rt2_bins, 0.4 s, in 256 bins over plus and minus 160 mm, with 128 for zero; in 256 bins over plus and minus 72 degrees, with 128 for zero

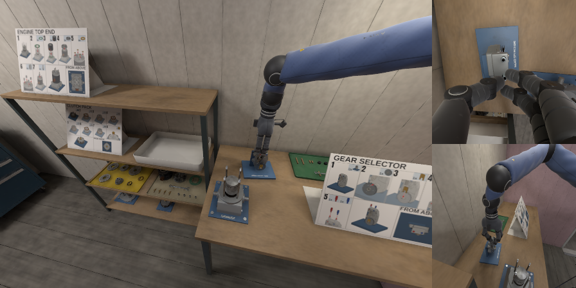R 721 -38 998, 0 1 -100, -99 -11 0, 0, tips 0 -10 176, 15 11 178, -15 5 176. Base. Camera 141 20 1452, 76 21 -62, 27 -96 0

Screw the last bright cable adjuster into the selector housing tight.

0 133 126 128 128 129 51 255 128 128 128 128 128 128 128 128 128 128 128 128
